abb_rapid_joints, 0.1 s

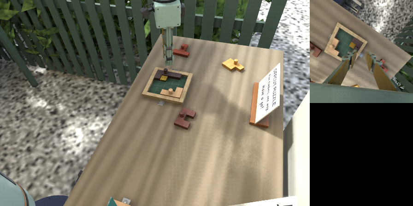R joints 30 45 98 0 36 36, 734 -401 88, 1 0 -100, 91 41 0, 40. Torso joints 147. Camera 32 -636 675, 59 27 -76, 33 -94 -7
MoveAbsJ [29.7,45.5,98.3,0.2,35.9,35.8], vmax, fine, tool0;
g_MoveTo 39.9;
Set_torso [147.4];

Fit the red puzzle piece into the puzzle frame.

MoveAbsJ [28.3,48.5,90.8,0.1,40.5,34.2], vmax, fine, tool0;
